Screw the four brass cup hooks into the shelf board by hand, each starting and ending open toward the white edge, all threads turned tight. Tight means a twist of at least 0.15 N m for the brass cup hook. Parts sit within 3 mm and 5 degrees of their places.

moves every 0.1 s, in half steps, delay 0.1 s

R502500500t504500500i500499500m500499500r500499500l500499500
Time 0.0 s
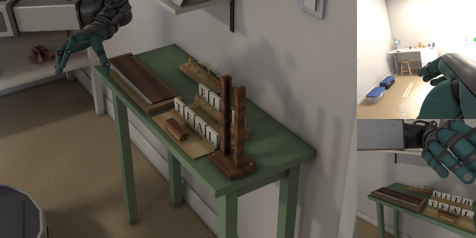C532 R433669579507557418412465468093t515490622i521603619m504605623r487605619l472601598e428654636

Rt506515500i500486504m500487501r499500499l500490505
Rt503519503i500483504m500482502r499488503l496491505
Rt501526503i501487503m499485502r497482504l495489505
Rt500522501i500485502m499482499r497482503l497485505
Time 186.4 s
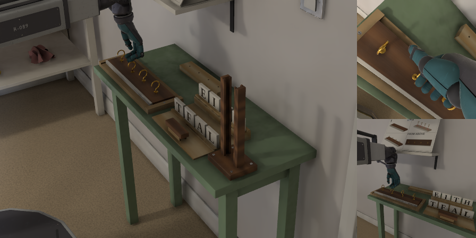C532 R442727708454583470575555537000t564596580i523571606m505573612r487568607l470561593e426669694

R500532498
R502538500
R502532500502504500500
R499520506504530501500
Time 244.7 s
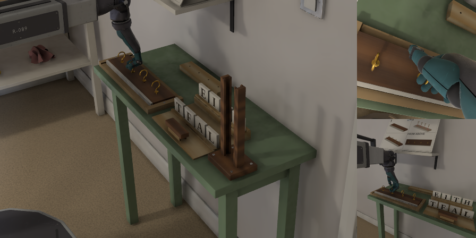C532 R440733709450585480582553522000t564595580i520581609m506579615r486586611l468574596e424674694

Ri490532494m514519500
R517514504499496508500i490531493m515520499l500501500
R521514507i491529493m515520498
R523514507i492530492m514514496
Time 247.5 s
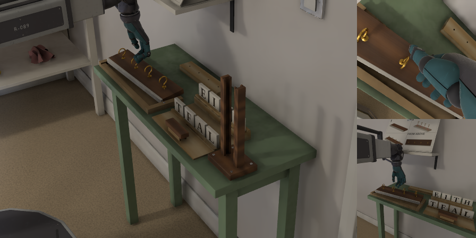C532 R449722696454584471575554537000t562597579i523581609m505585615r487566606l469561592e432665683

R519510461498498500500t495502499i500492498m500491497r501494497l501497498
R514514470498498500500t504498501i499494498m500493498r500504502l500502501
R510512481
R507510489
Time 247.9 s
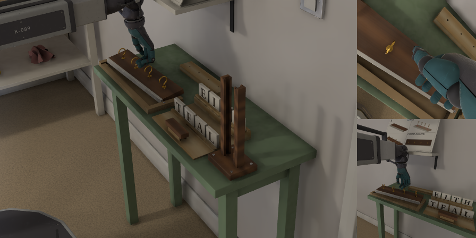C532 R452724689454583469574555538000t560598579i523572606m505574612r488563605l470559591e435667678

R503506494
hold
hold
R502494500i500501501m500502501r500502501l500502501
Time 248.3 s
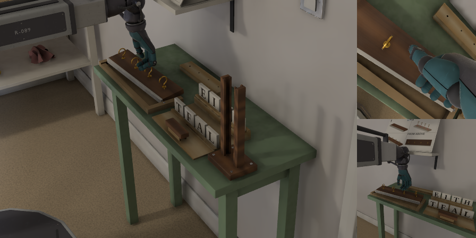C532 R453725688454584469574555538000t564596580i522571606m505573612r488568607l470561593e435667677

R502486498i501512503m500513504r499513504l498510503
R506478499504498498500i501516504m500518504r499516504l498513503
R514472500507498493500i501515503m500517503r499516503
R533476504512498486500l499507501
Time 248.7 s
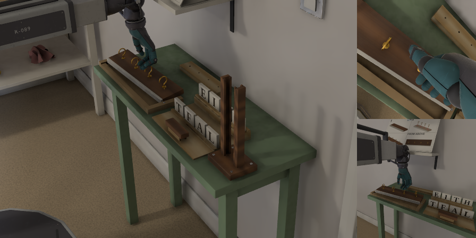C532 R453722688456585470575553540000t564596580i523583609m505587616r487580610l468571595e434664676

R547482508516496482500
R556494509520494479500
R557508507519494477500
R551526506518496480500
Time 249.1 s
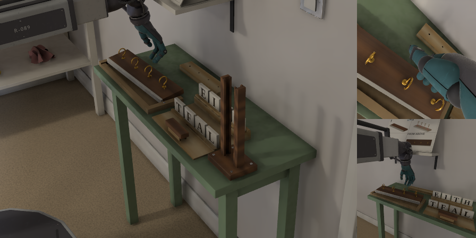C532 R464719690469593480580537548000t564596580i523588610m505593616r487586611l468576596e437663672

R543540503514498482500
R531550502510500487500
R520552501507500489500
R512546500
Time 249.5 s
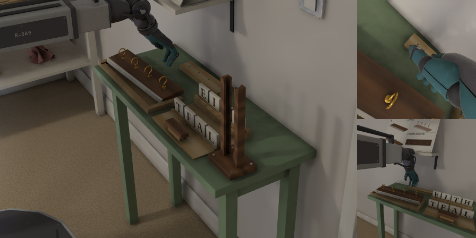C532 R473730692481597488583522552000t564596580i523588610m505593616r487586611l468576596e439673670

R506536499
R504524499
R502516498
R502508498
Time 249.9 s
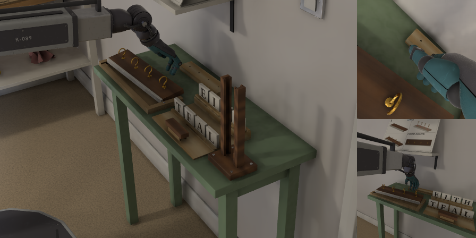C532 R474735692482598488583522552000t564596580i523588610m505593616r487586611l468576596e439678670

hold
hold
hold
R500504498
R500510498
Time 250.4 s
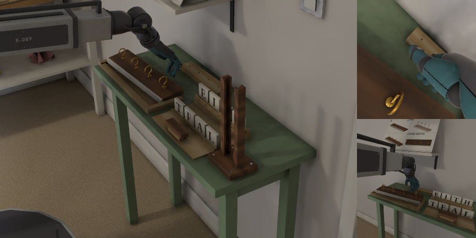C532 R474736692482598488583521552000t564596580i523588610m505593616r487586611l468576596e439678670

R498516496
R496518497
R493514495
R491508493
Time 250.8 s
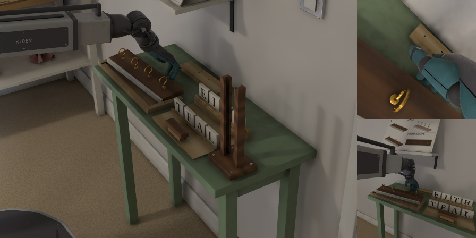C532 R472740691482598488583521552000t564596580i523588610m505593616r487586611l468576596e438681669

R491504491502502500500
R491502489
R491500489500502500500
R491502489r499496500
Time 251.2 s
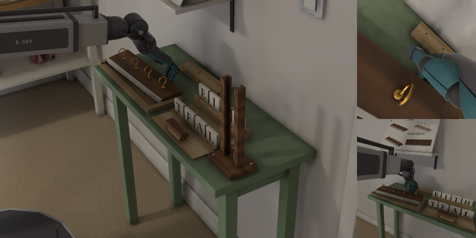C532 R471740690483598489583520551000t564596580i523591610m505594616r487592611l468576596e436681668

R491502489500504502500i500497500m500498500r499493500
R488502487i500495500r499491500
R486502484498504502500i500494500m500495500r499489500
R486502484i500492500r499486500
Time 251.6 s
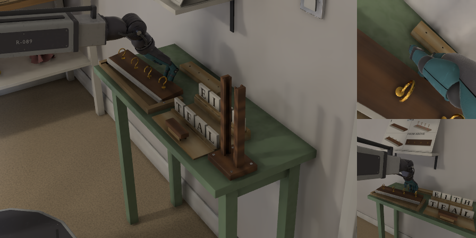C532 R470740689483598490584520551000t564596580i524595609m505598616r487596610l468576596e434681667

R484504482498504502500i499490500m499491500r499484500
R481504480i499488500m499489500r499482500
R481506480498506502500i499486500m499488500r499480500
R481506480i499483500m499485500r499476500
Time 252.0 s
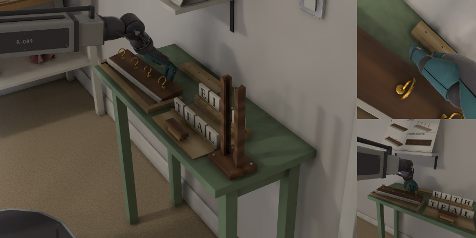C532 R469739689484598490584519550000t564596580i524597609m505600615r487598610l468576596e433681666

Ri499482500m499484500r499474499
Ri498480500m499482500r500472499
R498498498500500500500i498479499m499481499r500470498
Ri498477499m499480499
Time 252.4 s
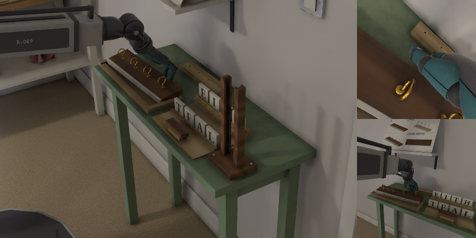C532 R470738689486598490584517552000t564596580i523591610m505595616r486592611l468576596e433680666

R491502491i499481498m500484498r500473496
hold
Rm500489499
Ri500503501m500504501r500502501
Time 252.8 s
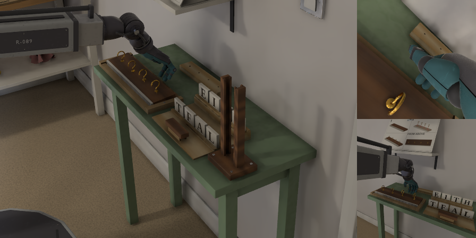C532 R468739688485598490584518551000t564596580i522574608m505580614r486567607l468576596e432681666

Ri501513502m500511502r500513504
Ri501514502m500512501r500516504
Rr500514501
R502498500i499491498m500490498r501491496l501494499
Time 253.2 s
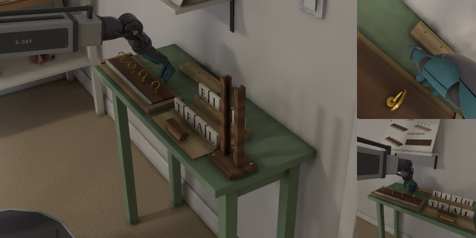C532 R468739688484598490584518551000t564596580i523587610m504591616r486582611l468576596e432680666

R502492500i499485497m500483497r501486496l502487497
R504482499i499486496m500483496
R502466500500500502500i500496499m500496499r501497499l500497499
R500454500497502506500t499501500i500496499m500496498r501496498l500497499
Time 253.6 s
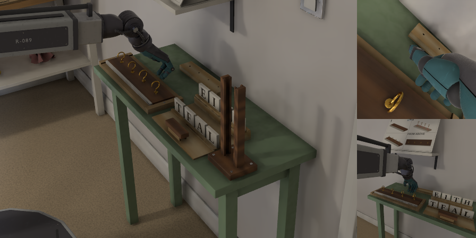C532 R469734689484598490584519550000t564596580i522573607m504575612r487569607l469564594e433677666

R496446502493504511500t501500500i500498499r500499499l500497499
R490444503492504517500
R480450503489504522500
R472464500485504522500
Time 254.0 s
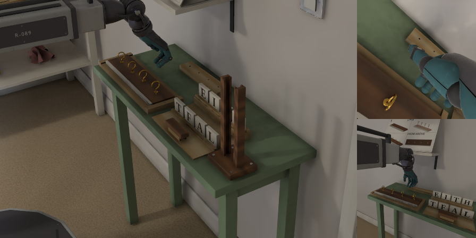C532 R466723689473595485583531546000t565596580i522571606m504573611r487568606l469562593e435666670

R459484495483504522500
R451500492483502522500
R453510492484500520500t499500500
R461516493486500518500
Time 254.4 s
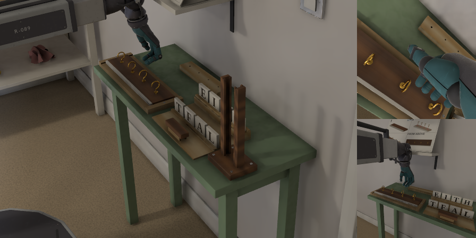C532 R455721688459587475578548540000t565596580i522571606m504573611r487568606l469562593e434664674

R473522493490500513500
R485522496495500507500
R496516499
R502510500
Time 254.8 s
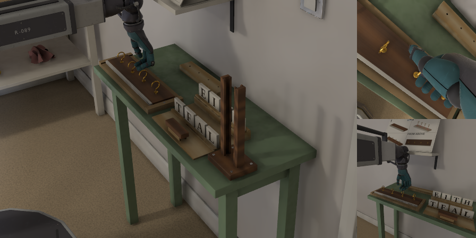C532 R451725687454584470575555537000t564596580i522571606m504573611r487568606l469562593e433667676

R502506500
hold
hold
R506498499500498500500
R508496501
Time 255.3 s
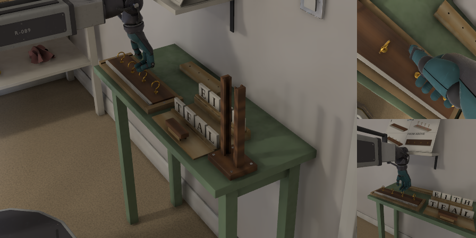C532 R451726687454584470575555538000t564596580i522571606m504573611r487568606l469562593e433668676

R506496501498498500500
hold
hold
hold
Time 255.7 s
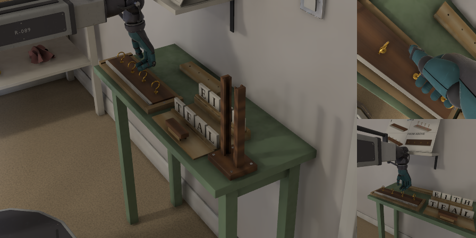C532 R452725687454583469574555538000t564596580i522571606m504573611r487568606l469562593e434667677

R502512500
R502524500
R502530498
R500526500502508500500
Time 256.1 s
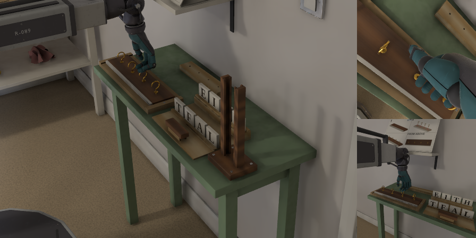C532 R452729687454583469574555538000t564596580i522571606m504573611r487568606l469562593e434671677

R499516510504546501500
R497506521506588503500m501500501
R501500526507608505500
R506498528507610505500m501501501
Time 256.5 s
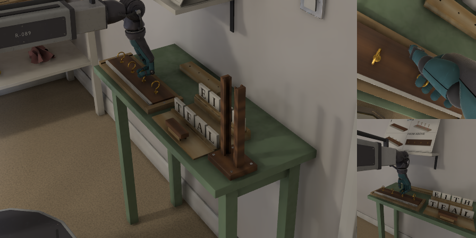C532 R451732691445583494583556504000t564596580i523570605m504573611r487568606l469562593e434673677

R511498527505612507500i499501501
R517498524505612509500
R523498519509612509500
R526500515511610509500m502499500
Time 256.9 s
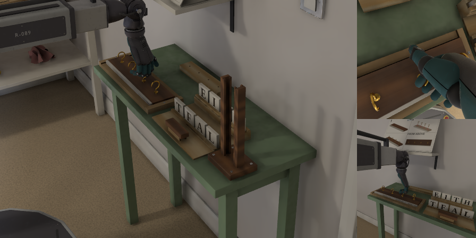C532 R454731698457580542557560445000t564596580i523570606m504574612r487568606l469562593e436672678

R527500509511610507500i499502501
R529500504511612505500
R530500498512612502500
R529500492512612500500m501498499
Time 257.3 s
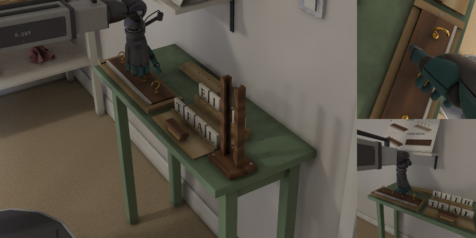C532 R461730701502575567498567425000t564596580i523570606m505574613r487568606l469562593e435672677

R527500487510612501500m501497498
R524502485508600501500i499503501
R511502493504536501500
R501502504500474500500
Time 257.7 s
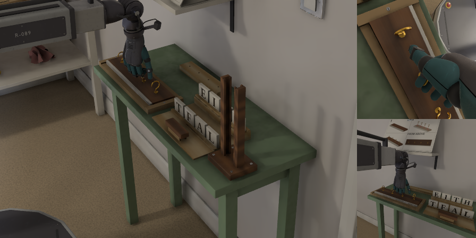C532 R467729698547571552450570449000t564596580i522570606m505574612r487568606l469562593e433672677

R499492506500466498500m501497498
R500478502500484498500
R500470498
R500472498500492500500i500500499
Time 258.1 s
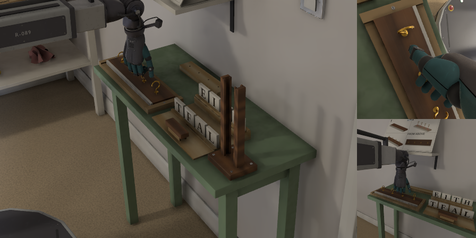C532 R466727700538572559460570441000t564596580i522572607m506572610r487568606l469562593e434669677

R492484503498456500500i501499499m500501501
R483496508494416501500i501498499m499502501
R479502507492398499500
R476502503492394499500
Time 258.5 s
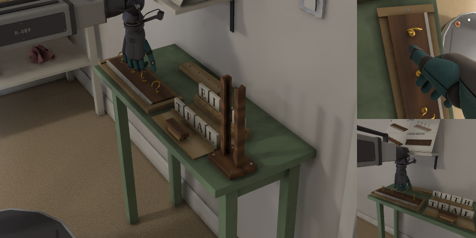C532 R463724701511574567488568427000t564596580i522571606m505572611r487568606l469562593e435667677

R475502497490394497500
R477504493489394495500
R478504489491394495500
R480502484493394495500
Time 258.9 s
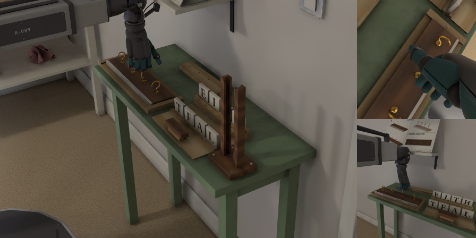C532 R455725700463579550547562437000t564596580i523571606m505573611r487568606l469562593e436667678

R483502478495394493500
R487502473495394493500
R492502471495394493500
R498502472495394495500
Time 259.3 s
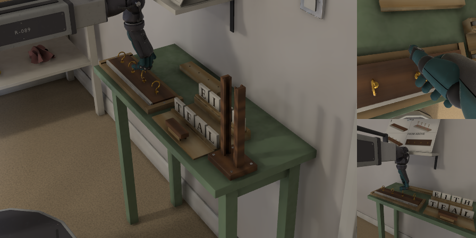C532 R451725693444582507582557488000t564596580i523571606m505573611r487568606l469562593e434667678

R504502471493394495500
R509500473491394495500
R515500476491394495500
R518500480491402495500
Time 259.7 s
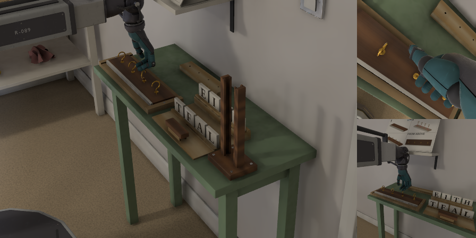C532 R453726686465583457564555554000t564596580i523571606m505573611r487568606l469562593e434668677

R512500486494438499500
R505500493498478500500
hold
hold
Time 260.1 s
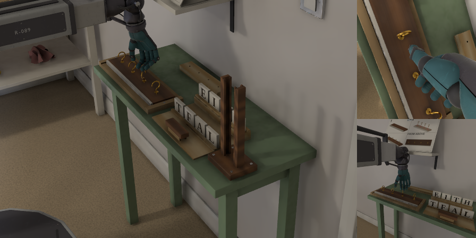C532 R455726683479582447547556568000t564596580i523571606m505573611r487568606l469562593e434668677

R502512500
R502524498
R502528498
R500526500502506500500
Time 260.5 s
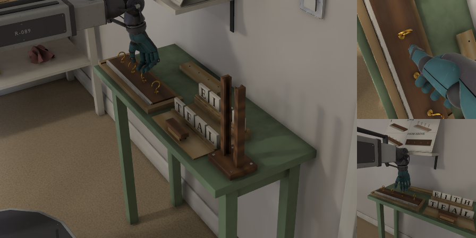C532 R455729683478582447547556568000t564596580i523571606m505573611r487568606l469562593e434671677

R493516507504542501500m500500501
R486508514507580505500
R486502520509598505500
R491500523509602505500
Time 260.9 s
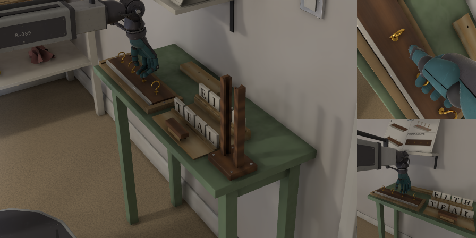C532 R453732686459583463570555546000t564596580i523570605m504573612r487568606l469562593e434673677

R495500525509602505500m501500500
R499500526507602505500i499501501
R505500526505602507500i499502501m502500500
R511500525505602507500
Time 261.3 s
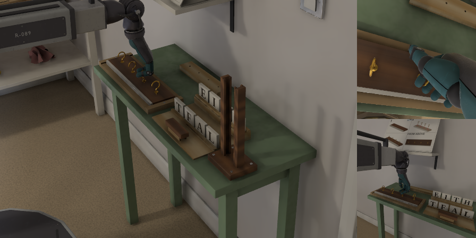C532 R451732693444583507582556488000t564596580i523570606m504573612r487568606l469562593e434673678

R517500522505602507500i498502501
R520500518507602509500
R524500513509604509500
R525500509509602507500m502499500
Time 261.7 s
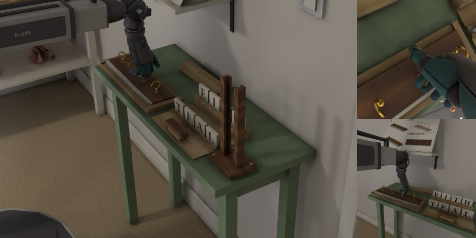C532 R455731700462579548549562438000t564596580i522570606m505573612r487568606l469562593e436672678

R527500505511602505500
R526500499512602502500i499503500
R526500495510604503500
R525500491510604503500
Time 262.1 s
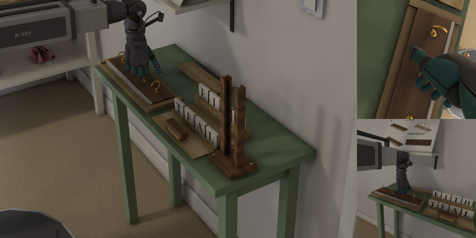C532 R462730701506574567493567426000t564596580i522569606m506573612r487568606l469562593e435673677

R524500485510604501500
R520500483508590501500i499504501m500498499
R507502493502530500500
R497500504498472498500i499504502
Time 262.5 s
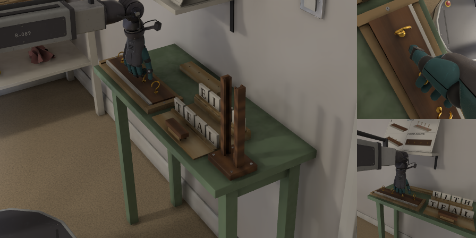C532 R468730698547571552450570449000t564596580i522570605m505574613r487568606l469562593e433673677

R497490504500466498500
R500476500m500499499
R500470498500498500500
R500474500498492500500i501498499
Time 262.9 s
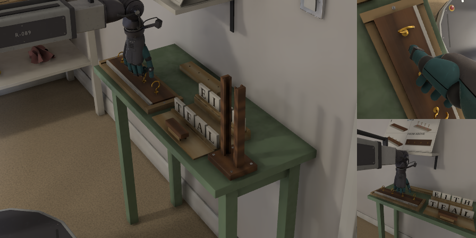C532 R466727699538571559460570441000t564596580i521574607m505572611r487568606l469562593e433669676

R493484505498456500500i501497499m500501500
R485496508494416501500
R478502505492396499500
R476502503492394499500
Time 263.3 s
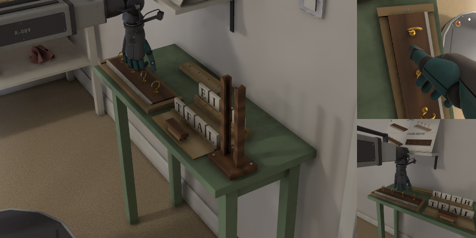C532 R463724701511574567488568427000t564596580i522571606m505573611r487568606l469562593e435668677

R475502497490394499500
R477504493490394497500
R478504487491394493500
R480502482493394493500
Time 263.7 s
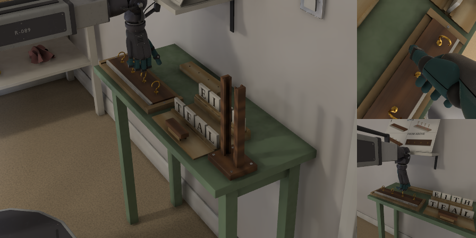C532 R455725700463578550546562437000t564596580i522571606m505573611r487568606l469562593e436668678

R483502478495394493500
R487502475495394493500
R493502473495394493500
R498502472495394495500
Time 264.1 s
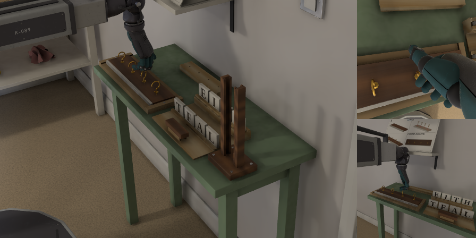C532 R451726693444583501583556496000t564596580i522571606m505573611r487568606l469562593e434668678

R504502471493396495500
R509500473491396495500
R515500476491394495500
R518500480492400497500
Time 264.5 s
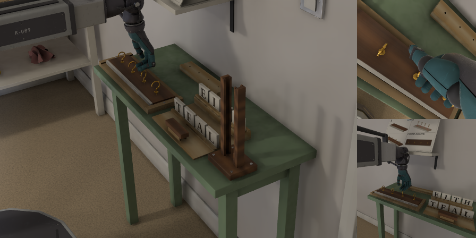C532 R453726686460584462569555548000t564596580i522571606m505573611r487568606l469562593e434668677

R512500486494438499500
R505500493498478498500
hold
hold
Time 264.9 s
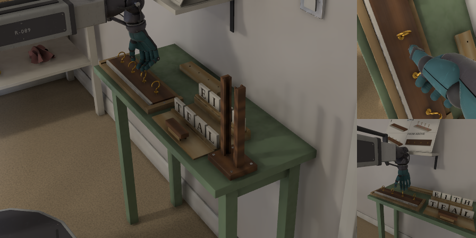C532 R455726683479582447547556568000t564596580i522571606m505573611r487568606l469562593e434668677

R502512498
R502524498
R502528500
R500526502502508500500
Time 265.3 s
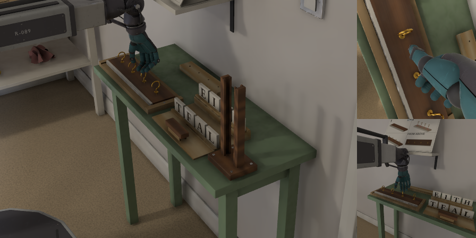C532 R455729683479582447547556568000t564596580i522571606m505573611r487568606l469562593e434671677

R493518507504542503500m500501501
R486508514507580505500
R486500520509598505500
R491500521509602505500
